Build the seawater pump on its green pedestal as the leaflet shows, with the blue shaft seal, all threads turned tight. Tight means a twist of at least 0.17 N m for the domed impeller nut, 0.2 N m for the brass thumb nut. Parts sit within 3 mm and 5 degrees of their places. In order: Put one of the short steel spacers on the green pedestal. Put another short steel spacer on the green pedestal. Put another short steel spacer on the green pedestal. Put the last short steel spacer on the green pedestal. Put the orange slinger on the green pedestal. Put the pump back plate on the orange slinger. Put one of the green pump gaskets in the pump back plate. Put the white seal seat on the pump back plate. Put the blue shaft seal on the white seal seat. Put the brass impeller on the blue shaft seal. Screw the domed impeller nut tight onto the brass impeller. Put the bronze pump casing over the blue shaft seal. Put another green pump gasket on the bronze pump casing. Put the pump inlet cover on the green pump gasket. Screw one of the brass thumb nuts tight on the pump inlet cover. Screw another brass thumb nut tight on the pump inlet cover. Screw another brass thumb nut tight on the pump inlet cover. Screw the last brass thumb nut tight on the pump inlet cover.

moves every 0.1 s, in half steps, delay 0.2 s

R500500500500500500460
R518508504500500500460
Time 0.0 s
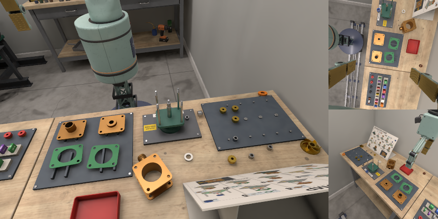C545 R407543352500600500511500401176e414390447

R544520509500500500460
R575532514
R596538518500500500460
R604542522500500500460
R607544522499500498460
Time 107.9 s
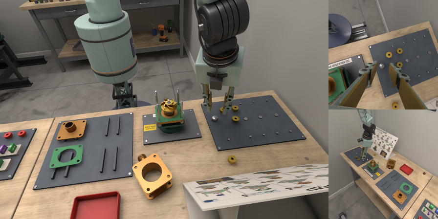C545 R541622371510599512595494468042e495439410

R501516502478488517500
R501510502486492511500
hold
R499502498
hold
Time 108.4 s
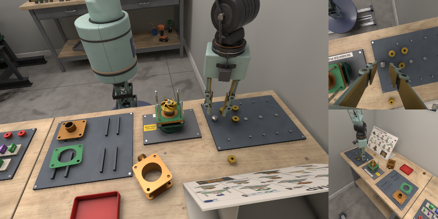C545 R542624371501600500597499475042e502438417

R500500500498498501500
R498494501498488501500
R498490501500476500500
R498496501500470500500
R500508500500472500500
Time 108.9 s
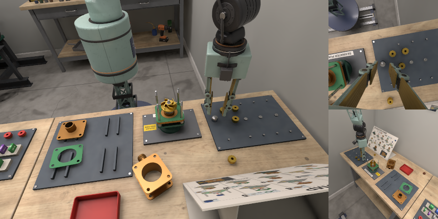C545 R542623371500600500599500484042e502437417

R500528500501478502500
R499544498501486502500
R500546500500494500500
R501536502
R500522500
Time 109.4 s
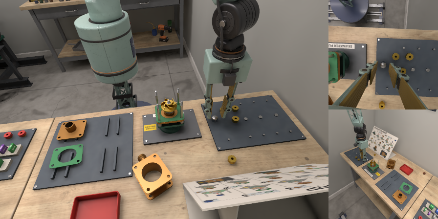C545 R542632371500600500600500501042e505443414

R500516500
hold
hold
R500500500
R500500500500500500471
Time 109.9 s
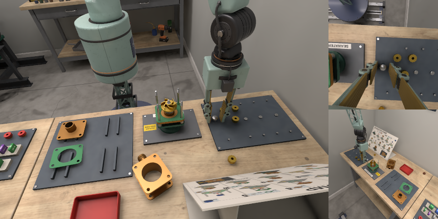C545 R542634371500600500600500501042e506445413

hold
hold
hold
hold
hold
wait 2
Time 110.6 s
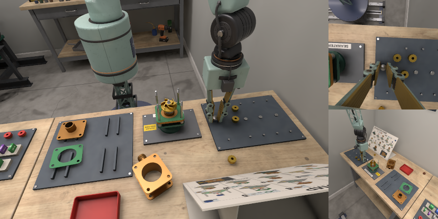C545 R542634371500600500600500501023e506445413

R500472500
R494440499500498500500
R479412498500494500500
R460408497500492500500
R442412496503492500500
R425418496503492500500
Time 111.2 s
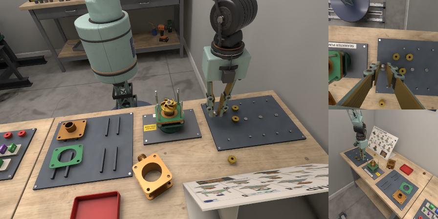C545 R539622371501600499600499503023e498433419

R414432492502492503500
R407440492502492503500
R402448493501494504500
R398456494501492504500
R402468493501492504500
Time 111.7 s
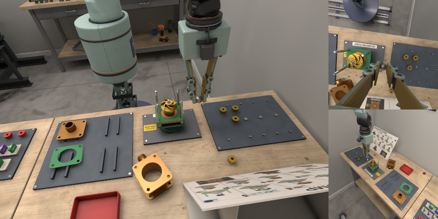C545 R518603369502600499599498511023e479418423

R411482492502490503500
R441502494502492503500
R469516498501494504500
R490518500
hold
